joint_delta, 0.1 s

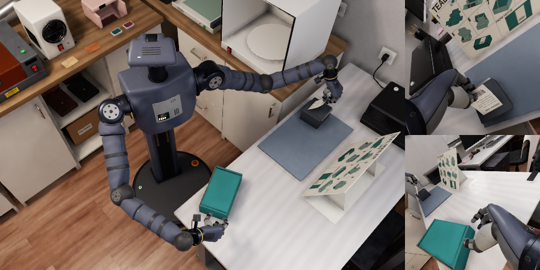R joints 57 18 -55 57 106 -73 -2, 557 9 930, -67 50 -55, 68 72 -17, 27, tips 15 17 125, 15 76 125, 6 43 74, -10 40 66, -21 39 60. L joints 6 56 61 67 35 -101 -37, 273 766 970, -24 -8 -97, -91 -34 25, 0, tips 15 -42 124, 20 -53 125, 4 -53 125, -13 -49 122, -28 -51 110. Torso joints 721. Base. Camera 1079 -299 2418, -51 24 -82, 45 89 -1

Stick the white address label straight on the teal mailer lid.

R500500500500500500500501t500500500m500500500r500500500l500500500 L491510527527506461504500t503480491i500510496m500506497r500500500
